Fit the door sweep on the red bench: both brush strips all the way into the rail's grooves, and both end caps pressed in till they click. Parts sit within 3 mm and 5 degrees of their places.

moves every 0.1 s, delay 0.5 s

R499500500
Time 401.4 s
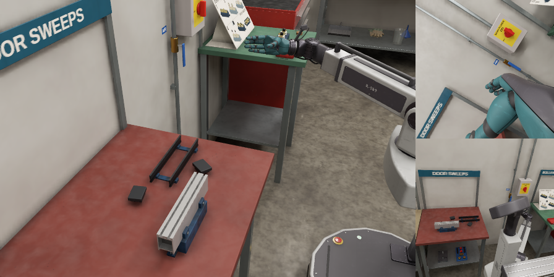C534 R549634610425484436435506576093t515490622i521603619m504605623r487605619l472601598e618645600

hold
Ri501500500r500493502l500498501
Ri502500500m501500500r500464501l501481507
Ri502500500m502500500r501442485l504457503
Rm502500500r503439464l509440482
Rr504461462l509452467
Rr503484472l507474470
Rr501497489l503492483
Rr500499495l502498495
R496503497501499499500t500504500i500497501m500496500r500499497l501499498
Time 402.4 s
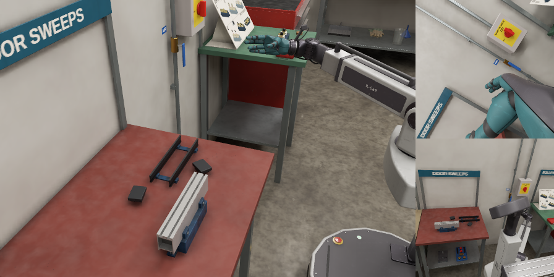C534 R549634610425484436435506576093t515490622i523603619m505605623r487571621l473582605e618645600

R492506491503499498500t500507500i500494502m500493500
R486510483505498497500t500510500i500491503m500490500
R480514474508496495500t500511500i500492502m500489500
R475518468510495493500t500511500i500491502m500489500
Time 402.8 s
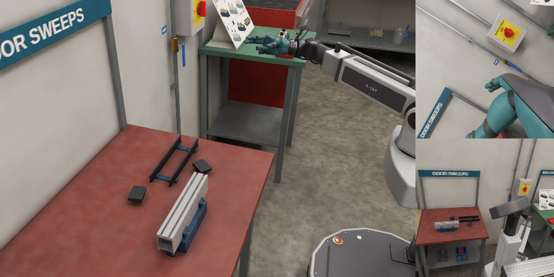C534 R549634610425484436435506576093t515490622i523603619m506605623r491532581l481533573e618645600

R472520464511494493500t500511500i500491501m500489500
R470521462512494493500t500510500i500490501m500489500
R469522461512494492500t500507500i500489500m500489500
R470521461512494492500t500506500i500489500m500489500
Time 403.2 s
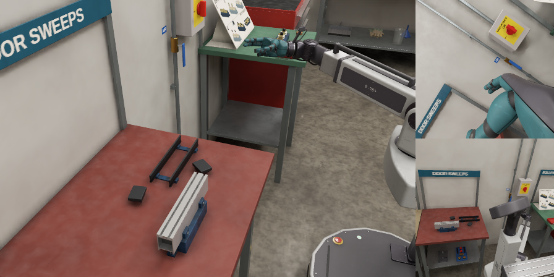C534 R546637606425489434434504575086t515497622i523598621m506598623r491531579l482532571e616646597

R470521461512494492500t500505500i500489500m500489500
R470522462512495492500t500506500i500489500m500489500
R471521462512495492500t500507500i500489500m500489500
R470521461512494492500t500507500i500494500m500494500
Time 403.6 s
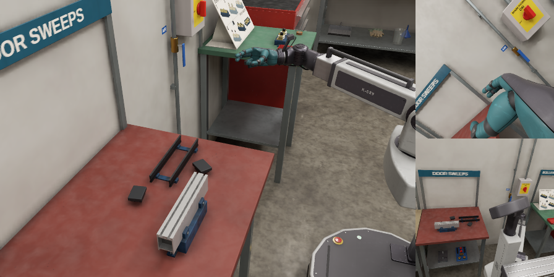C534 R535646590431507428428499569060t515510622i523586623m506585623r491531579l482532571e606647589

R470521461512494492500t500507500i500494500m500496500
R470521461512494492500t500508500
R470521461512495492500t500505500
R470522461512495493500t500506500
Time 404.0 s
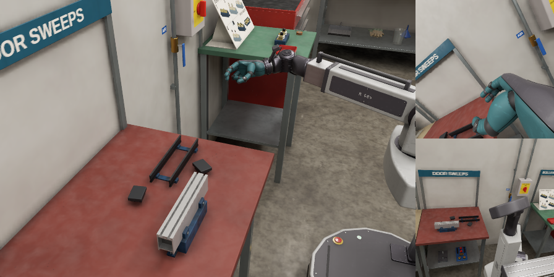C534 R522656573440528425422496562039t515517622i523572623m506571623r491531579l482532571e593647578

R470521461512494493500t500504499i500498500m500498499r500500499
R470522460512494492500t500509497i500495499m500495498r500499496l501500498
R470522460512494492500t500502500i500501500m501500500r500500499l500501500
R470522460512494492500m500502501
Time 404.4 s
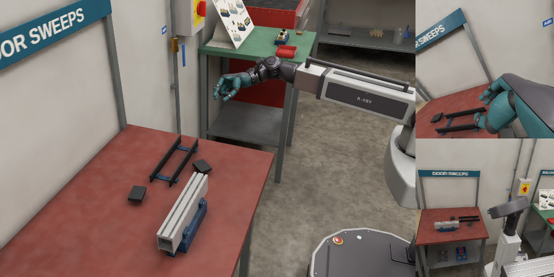C534 R509667555451548427416495553023t515526622i523564623m506564623r491531579l482532571e579647565

R470521461512495493500m500503501
R472522463512495494500i500501500
R475524468510495494500
R483522478507497496500
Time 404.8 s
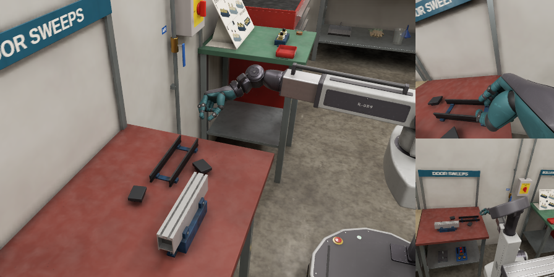C534 R497677537464566434411496545014t515532621i523561623m506561622r491531578l482532570e564648551

R493518491503499498500
R499512499
hold
R501500502
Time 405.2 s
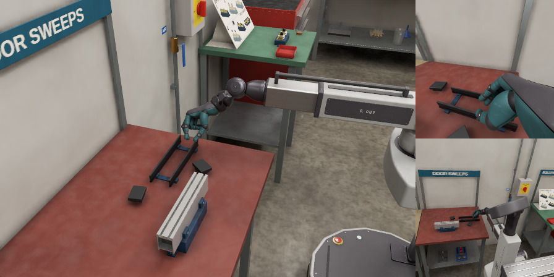C534 R484688520477580445407498536016t515532622i523563623m506563623r491532578l482533570e547650535

hold
R500500501
hold
hold
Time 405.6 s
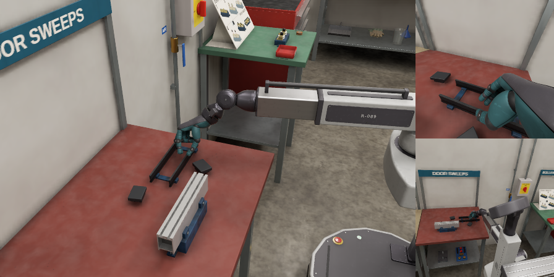C534 R480696514482585450406500533016t515532622i523563623m506563623r491532578l482533570e541654529

R499499502
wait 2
R500501501
R500507500
R500513500
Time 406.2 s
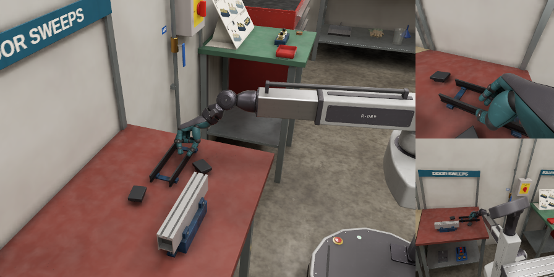C534 R480696514482585450406500533016t515532622i523563623m506563623r491532578l482533570e541655529

R500515500
R500514501
R499509501
hold
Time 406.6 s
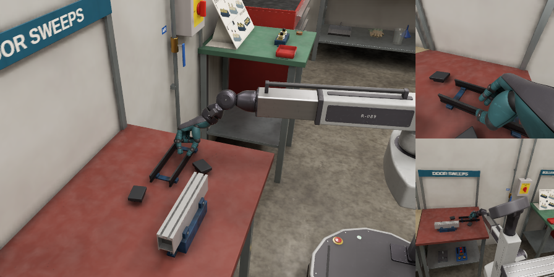C534 R480696515482585450406500533016t515532622i523563623m506563623r491532578l482533570e541655530

hold
hold
Rt500504500i500498500m500496500
Rt500506500i500497500m500495500
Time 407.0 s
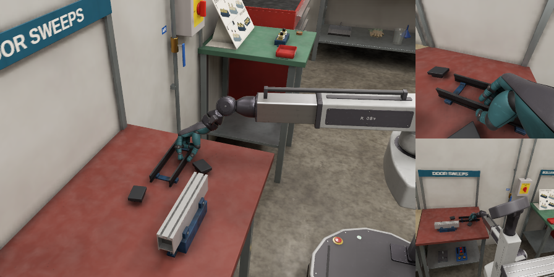C534 R480703514482584450406500533016t515532622i523563623m506563623r491532578l482533570e541660529

Ri500497500m500495500
Rt500505500i500497499m500495500
Rt500505500i500496499m500495500
Rt500505500i500498500m500495500
Rt500500499i500501500m500500499
Ri500501500m500500499
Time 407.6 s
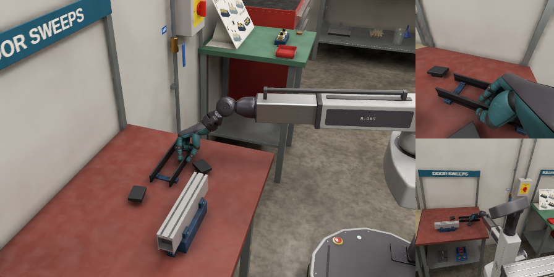C534 R480703514482585450406500533011t515535622i523562623m506560623r491532578l482533570e541660529

Ri500497499
Ri500498500
Ri500501500
hold
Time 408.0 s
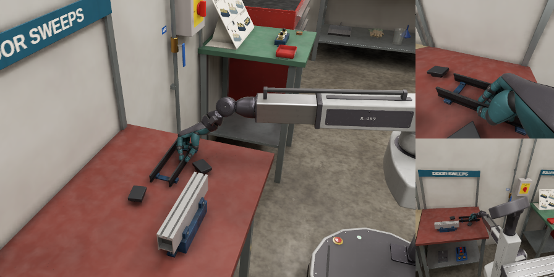C534 R480703514482585450406500533002t515539623i523558622m506556624r491532578l482533570e541660529

Ri500499500
Rt499500500i500496499
hold
Ri500496499
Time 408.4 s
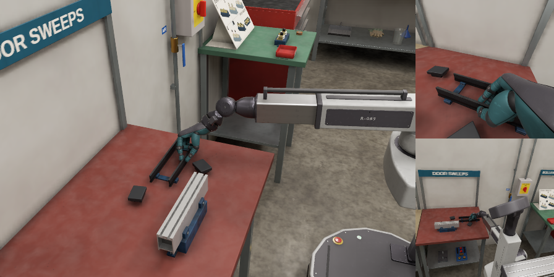C534 R480703514482585450406500533004t515538622i524557622m506557623r491532578l482533570e541660529

Rt501503499i499500500m500498499
Rt502510496i499498499m500495498r500499497l501499498
Rt502516494i499495499m499493497r500499496l502499496
Rt502516494i499493498m499493497r500499496
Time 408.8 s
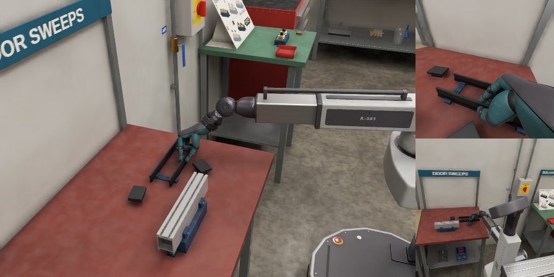C534 R480703514482585450406500533004t515538622i524557622m506557623r491532578l482533570e541660529

R500496501t502514494i499492498r500499496l502499496
R500489501i498491497m500492496r500499496l501499496
R505479500t502514494i499492498r500499496
R513469498r500499496l501500496
